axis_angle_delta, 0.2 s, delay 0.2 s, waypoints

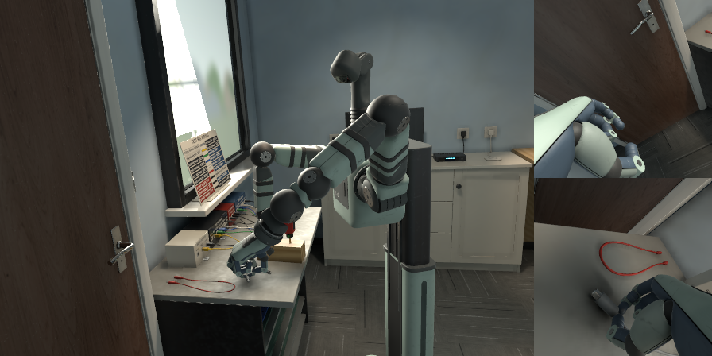R 460 -163 2, 0 5 -100, 100 -4 0, 0, tips 15 30 91, 16 44 92, 5 38 53, -8 35 47. L 478 383 306, -3 -17 -99, -99 16 0, 13, tips 14 -21 91, 14 -58 92, 6 -37 62, -8 -34 56. Base. Camera 520 1197 739, -12 -96 -25, -99 15 -8

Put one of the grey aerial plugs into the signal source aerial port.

right position: 0.4 4.9 0.0; rotation: 0.76 -0.07 -0.65 7.4; gripper: 0.1; thumb: 0.0 0.6 -0.2; index: 0.1 -0.6 -0.3; middle: 0.0 0.0 0.0; ring: 0.0 -0.1 0.1
left position: 0.0 0.0 0.0; rotation: 0.28 0.49 0.83 0.4; gripper: 1.4; thumb: 0.0 0.0 0.0; index: 0.0 0.0 0.0; middle: 0.0 0.1 -0.1; ring: -0.1 0.0 0.1
base: 0.0 0.0 0.0
